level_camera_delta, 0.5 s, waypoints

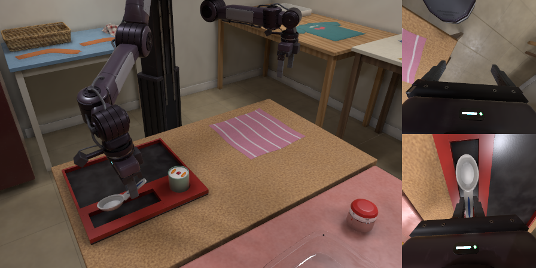R -185 575 640, 9 99 6, -52 0 85, 19. L 343 519 1310, 0 100 0, 53 0 85, 110. Base. Camera 642, -1 54 84, 100 1 0

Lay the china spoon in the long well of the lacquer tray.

R502534502500497500481 L500500500 B500500500
